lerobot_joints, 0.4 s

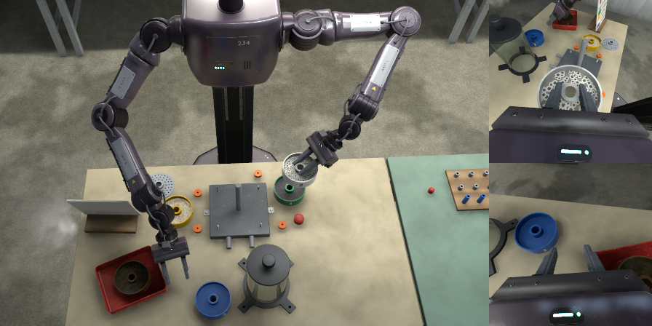R joints 39 38 -60 72 -20 -26 -114, 670 -201 82, 68 17 -72, 25 -97 1, 50. L joints 71 96 -99 128 -28 18 -130, 373 206 239, 27 -72 -64, -94 -35 0, 31. Torso joints 810. Base. Camera 1251 -10 1643, -54 2 -84, 4 100 0
{"right_j1.pos": 39.1, "right_j2.pos": 37.8, "right_j3.pos": -60.1, "right_j4.pos": 72.1, "right_j5.pos": -19.6, "right_j6.pos": -25.6, "right_j7.pos": -113.6, "right_grip.pos": 45, "left_j1.pos": 70.7, "left_j2.pos": 95.7, "left_j3.pos": -99.2, "left_j4.pos": 128.0, "left_j5.pos": -28.1, "left_j6.pos": 18.0, "left_j7.pos": -130.3, "left_grip.pos": 28, "t1.pos": 809.5, "forward.pos": 0.0, "left.pos": 0.0, "turn_left.pos": 0.0}

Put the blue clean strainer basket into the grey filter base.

{"right_j1.pos": 40.5, "right_j2.pos": 24.7, "right_j3.pos": -65.0, "right_j4.pos": 65.6, "right_j5.pos": -6.1, "right_j6.pos": -32.8, "right_j7.pos": -115.0, "right_grip.pos": 45, "left_j1.pos": 70.7, "left_j2.pos": 95.8, "left_j3.pos": -99.2, "left_j4.pos": 128.0, "left_j5.pos": -28.1, "left_j6.pos": 18.0, "left_j7.pos": -130.3, "left_grip.pos": 0, "t1.pos": 809.6, "forward.pos": -0.1, "left.pos": 0.0, "turn_left.pos": 0.0}
